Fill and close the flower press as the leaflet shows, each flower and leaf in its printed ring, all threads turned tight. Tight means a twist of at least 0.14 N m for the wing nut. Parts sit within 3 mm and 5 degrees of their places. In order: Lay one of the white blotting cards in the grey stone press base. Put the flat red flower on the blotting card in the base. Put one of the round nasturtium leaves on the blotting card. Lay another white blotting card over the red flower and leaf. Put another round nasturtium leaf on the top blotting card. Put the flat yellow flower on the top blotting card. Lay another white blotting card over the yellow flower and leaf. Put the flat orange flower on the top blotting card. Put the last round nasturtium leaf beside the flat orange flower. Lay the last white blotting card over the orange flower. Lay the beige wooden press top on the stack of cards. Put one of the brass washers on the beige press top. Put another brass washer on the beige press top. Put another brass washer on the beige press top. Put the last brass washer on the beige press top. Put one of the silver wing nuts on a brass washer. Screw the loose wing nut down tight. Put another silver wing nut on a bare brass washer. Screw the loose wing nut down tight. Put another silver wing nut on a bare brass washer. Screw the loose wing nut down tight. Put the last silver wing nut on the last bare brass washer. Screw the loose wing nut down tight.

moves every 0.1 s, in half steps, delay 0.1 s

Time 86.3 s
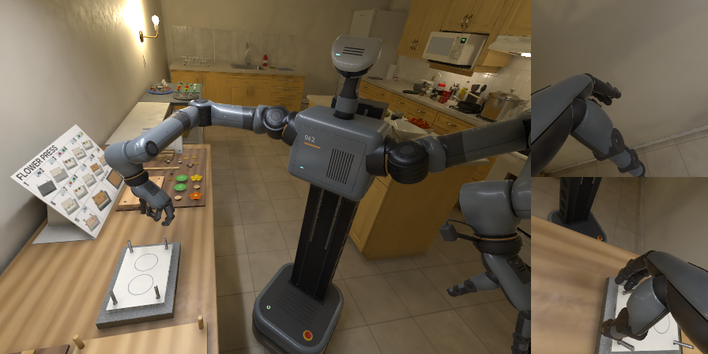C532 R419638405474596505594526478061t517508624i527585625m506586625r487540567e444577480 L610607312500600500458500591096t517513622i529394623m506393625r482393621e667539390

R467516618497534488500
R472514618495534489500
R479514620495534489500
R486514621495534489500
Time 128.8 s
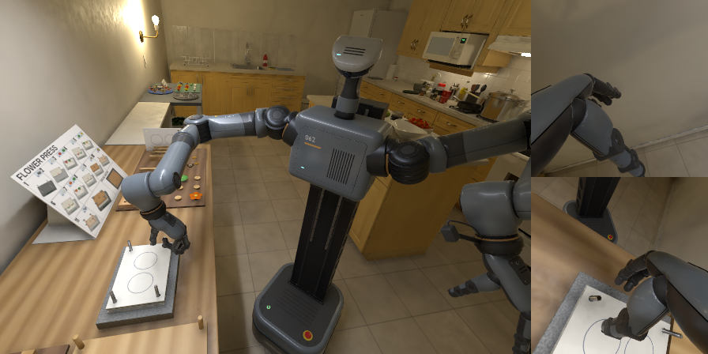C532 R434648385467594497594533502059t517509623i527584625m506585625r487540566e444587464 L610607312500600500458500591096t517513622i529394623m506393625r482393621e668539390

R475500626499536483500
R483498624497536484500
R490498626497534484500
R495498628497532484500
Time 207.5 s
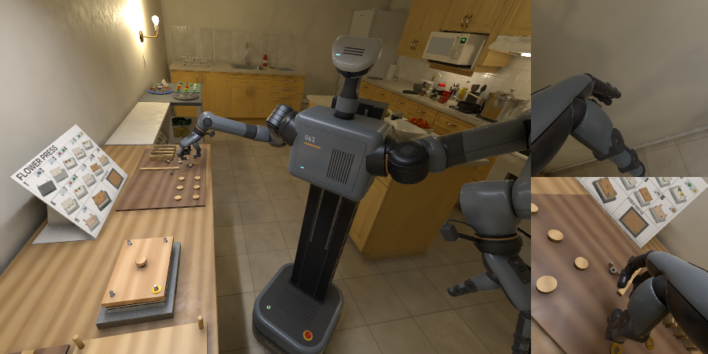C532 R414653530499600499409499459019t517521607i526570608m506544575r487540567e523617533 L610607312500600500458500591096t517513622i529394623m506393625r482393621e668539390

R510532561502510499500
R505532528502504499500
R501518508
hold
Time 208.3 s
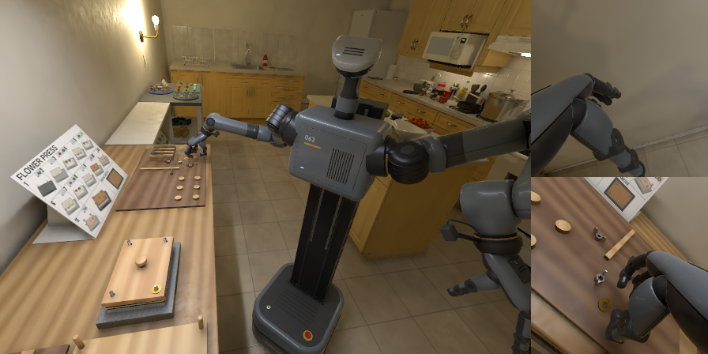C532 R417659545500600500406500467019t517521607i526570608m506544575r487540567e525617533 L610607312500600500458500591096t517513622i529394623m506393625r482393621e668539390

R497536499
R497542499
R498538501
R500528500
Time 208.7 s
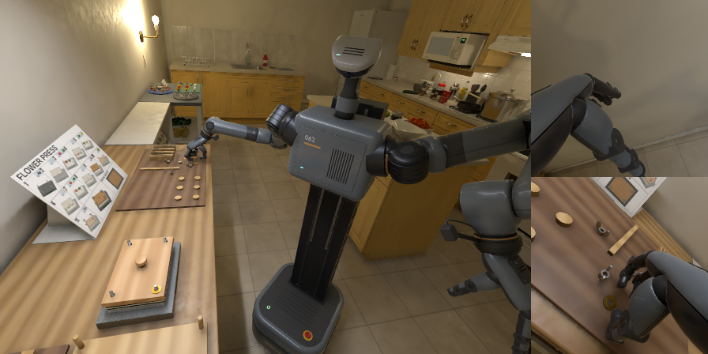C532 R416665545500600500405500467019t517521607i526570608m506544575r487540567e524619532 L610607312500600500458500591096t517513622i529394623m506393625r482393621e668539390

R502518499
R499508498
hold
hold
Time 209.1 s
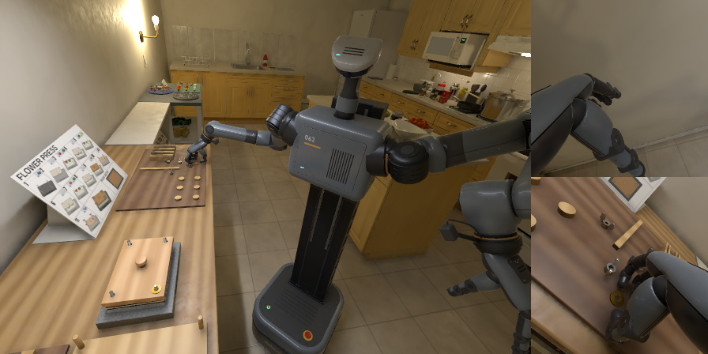C532 R416669545500600500405500468019t517521607i526570608m506544575r487540567e524621531 L610607312500600500458500591096t517513622i529394623m506393625r482393621e668539390

hold
Rt500506500i500495500
Rt500511500i499490500
R501502502t500511500i499490500
Rt500508500i500496500
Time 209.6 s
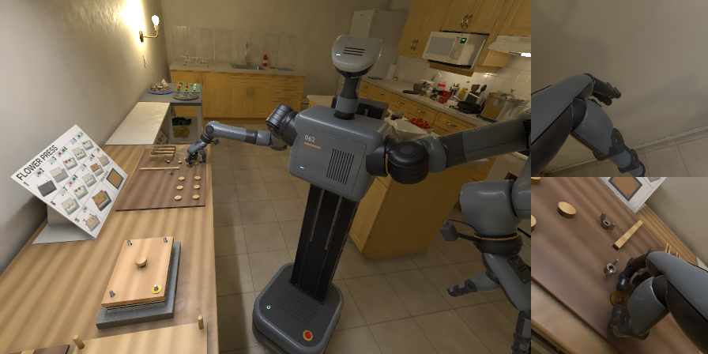C532 R416669545499600500405499467008t517529608i525563609m506544575r487540567e524621531 L610607312500600500458500591096t517513622i529394623m506393625r482393621e668539390

Rt500496499i500499499
R500504500t501497498i500497498m500500498r500500498
Rt501498498m500500497r500500497
Rt501502499i500496499m500500497r500500497
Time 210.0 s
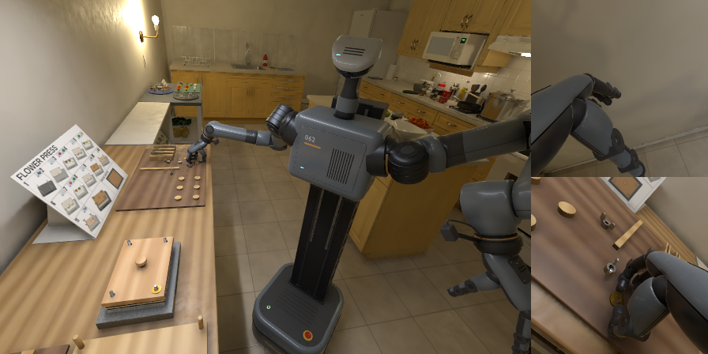C532 R416669545499600500405499467009t517527607i525561608m506544574r487540565e524621531 L610607312500600500458500591096t517513622i529394623m506393625r482393621e668539390

Rm500500497r500500497
Rm500500497r500500497
Rm500500497r500500497
Rm500500497r500500497
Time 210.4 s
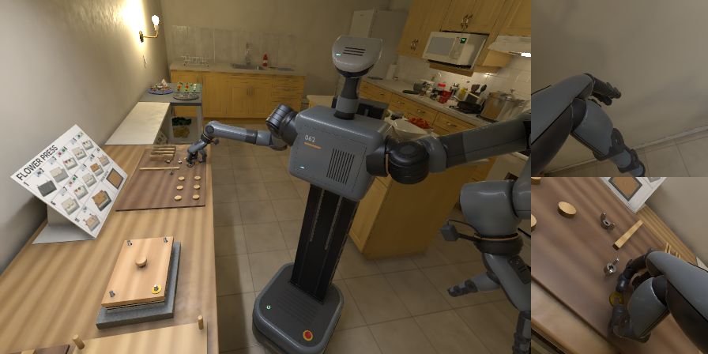C532 R416669545499600500405499468008t517528607i525561608m506544570r487540561e524621531 L610607312500600500458500591096t517513622i529394623m506393625r482393621e668539390

Rm500500497r500501498
R499486498
R498458496
R495436478500496500500t500502499i500495498m500500499r500501499
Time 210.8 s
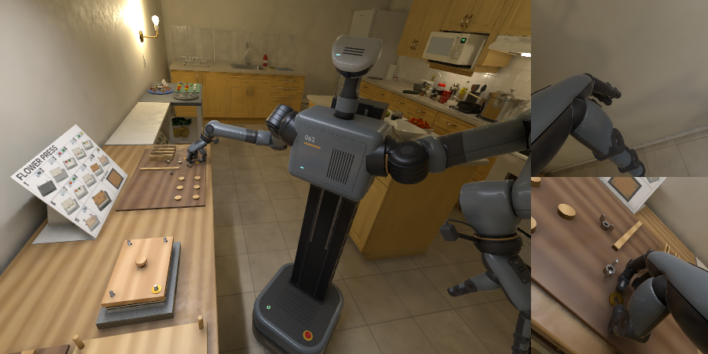C532 R416667545500600500405500468008t517528607i525561609m506544566r487541559e524620531 L610607312500600500458500591096t517513622i529394623m506393625r482393621e668539390

R490430450500490500500
R483442418500484500500
R478466390500480500500
R474482376500478500500
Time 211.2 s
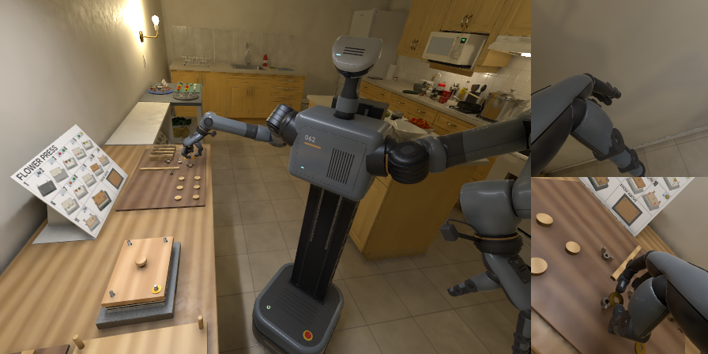C532 R414654532499600500409499459008t517528608i525561609m506544566r487542558e524617533 L610607312500600500458500591096t517513622i529394623m506393625r482393621e668539390

R475486374498476501500
R477484373498476501500
R480484374499476498500
R480484374499476498500
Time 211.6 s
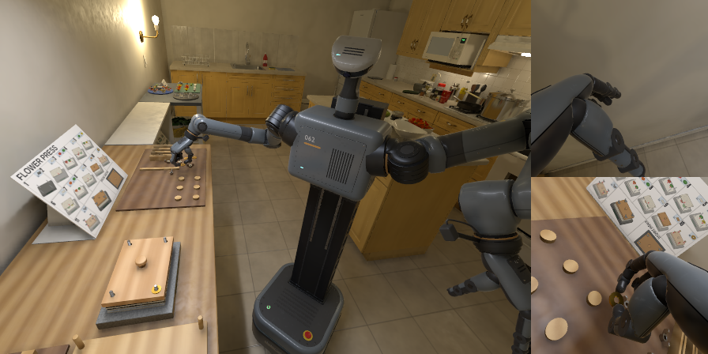C532 R409651505499600500417499444008t517528608i525561609m506544566r487542558e516619532 L610607312500600500458500591096t517513622i529394623m506393625r482393621e668539390

R481486373498476501500
R483486373498476501500
R485484372500476500500
R488484373500476500500
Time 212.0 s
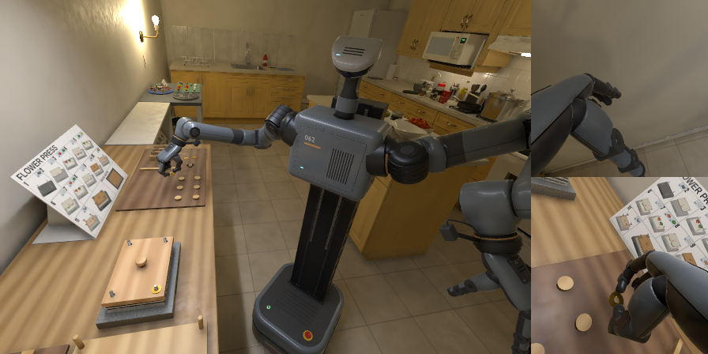C532 R405648478500600500428500430008t517528608i525561609m506544566r487542558e503620529 L610607312500600500458500591096t517513622i529394623m506393625r482393621e668539390

R490484372498478501500
R492484373498478501500
R494484372498476501500
R496484372498476501500
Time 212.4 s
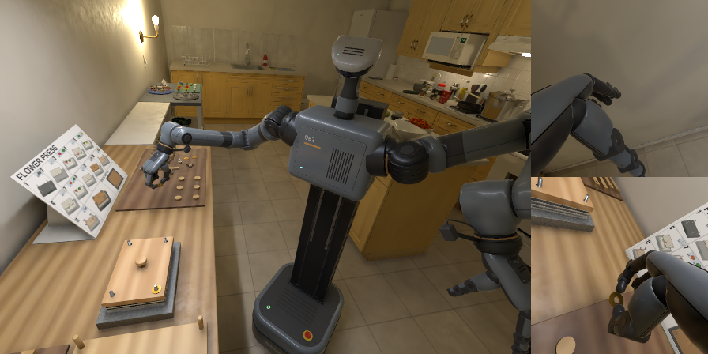C532 R403644450500600500441500419008t517528608i525561609m506544566r487542558e488619523 L610607312500600500458500591096t517513622i529394623m506393625r482393621e668539390

R497484373498476501500
R499484373500476500500
R502484371498476501500
R504484370498476501500
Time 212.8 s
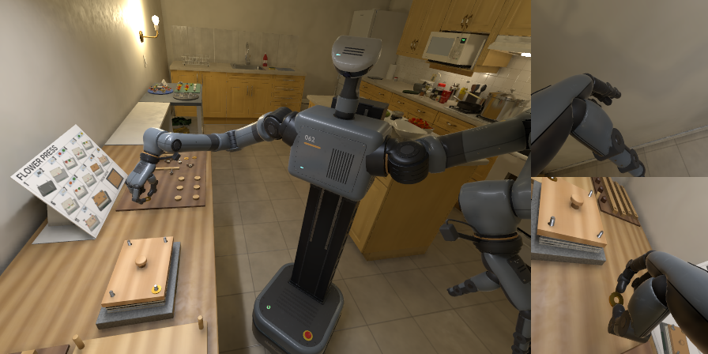C532 R402641423500600500457500410008t517528608i525561609m506544566r487542558e471617511 L610607312500600500458500591096t517513622i529394623m506393625r482393621e668539390

R507484371498476501500
R506484374498476501500
R506486374498478501500
R506498396498482501500
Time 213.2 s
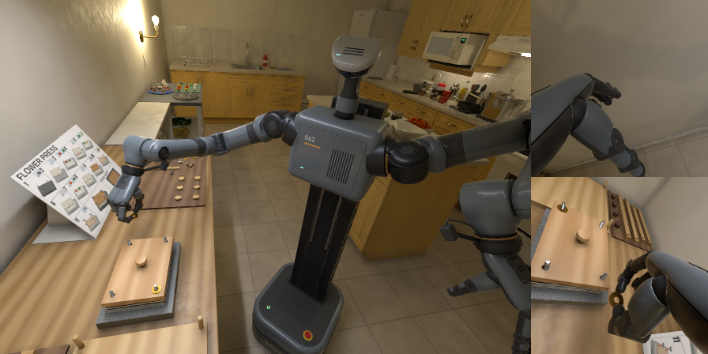C532 R403638396500600501473500404008t517528608i525561609m506544566r487542558e458614493 L610607312500600500458500591096t517513622i529394623m506393625r482393621e668539390

R504520431498488501500
R503528466497492499500
R502516488
hold
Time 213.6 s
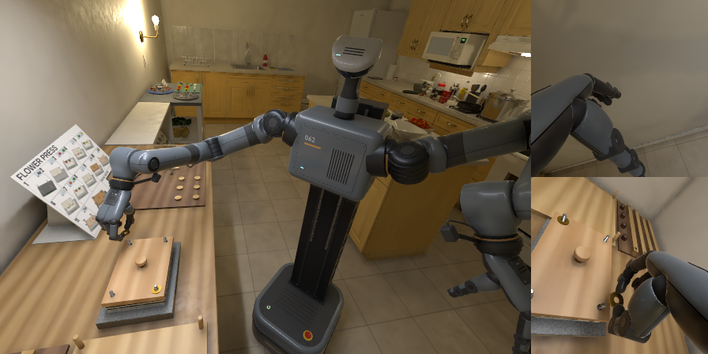C532 R404641383500600500481500402008t517528608i525561609m506544566r487542558e454613479 L610607312500600500458500591096t517513622i529394623m506393625r482393621e668539390

hold
R502500499498500501500
hold
hold
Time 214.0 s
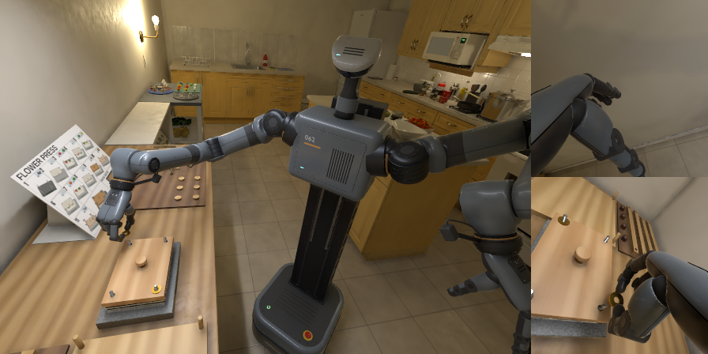C532 R404641383500600499481499402008t517528608i525561609m506544566r487542558e455614479 L610607312500600500458500591096t517513622i529394623m506393625r482393621e668539390

R501514502
R503528501
R503530501
R502522499
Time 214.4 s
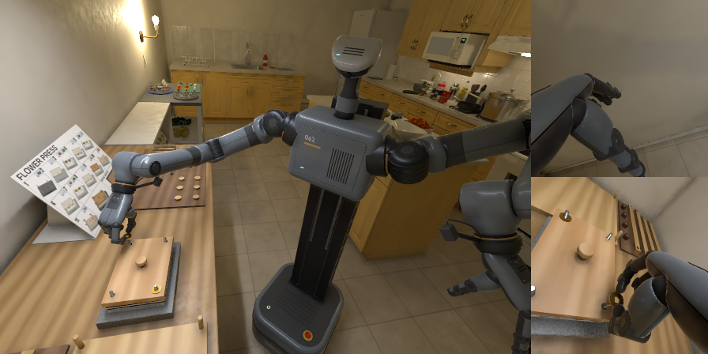C532 R404645383500600499481499402008t517528608i525561609m506544566r487542558e455615480 L610607312500600500458500591096t517513622i529394623m506393625r482393621e668539390

R500512500
R500504500
R500500500501502502500
hold
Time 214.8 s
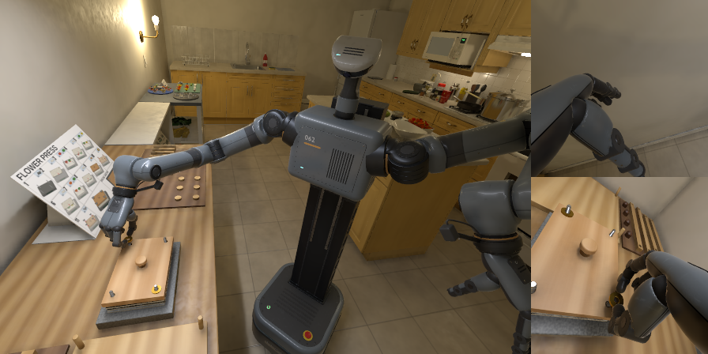C532 R404647383500600499481499402008t517528608i525561609m506544566r487542558e456616480 L610607312500600500458500591096t517513622i529394623m506393625r482393621e668539390

R501500502500500500500
hold
R500498500
hold
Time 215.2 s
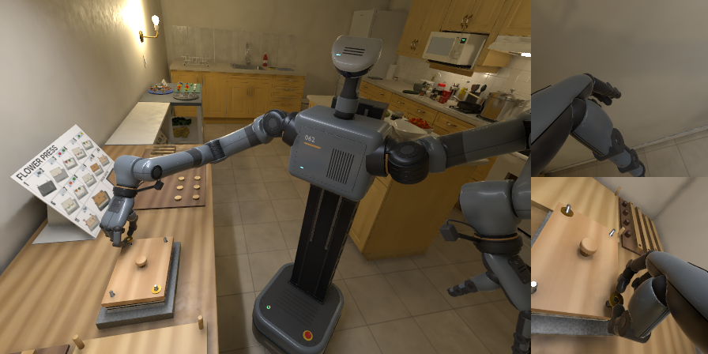C532 R404647383499600499481499402008t517528608i525561609m506544566r487542558e456616480 L610607312500600500458500591096t517513622i529394623m506393625r482393621e668539390

R500504500
R500508500
R502512499
R500514500
